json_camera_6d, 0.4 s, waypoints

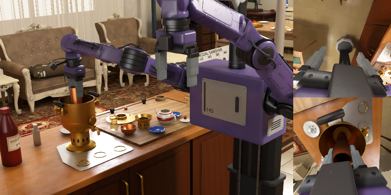R -300 -18 1805, 4 95 30, 62 21 -76, 48. L 77 -50 1087, 3 96 29, -69 -19 70, 94. Base. Camera 1684, -3 -96 -29
{"right": {"position": [-0.300, -0.018, 1.805], "rotation": [0.786, -0.215, 0.580, 0.617, 0.210, -0.759], "gripper": 0.048}, "left": {"position": [0.077, -0.050, 1.087], "rotation": [-0.727, 0.225, -0.649, -0.686, -0.191, 0.702], "gripper": 0.094}, "base": [0.000, 0.000, 0.000]}

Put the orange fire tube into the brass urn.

{"right": {"position": [-0.301, -0.016, 1.806], "rotation": [0.959, -0.115, 0.260, 0.282, 0.276, -0.919], "gripper": 0.037}, "left": {"position": [0.075, -0.050, 1.087], "rotation": [-0.726, 0.225, -0.649, -0.686, -0.190, 0.702], "gripper": 0.094}, "base": [0.000, 0.000, 0.000]}
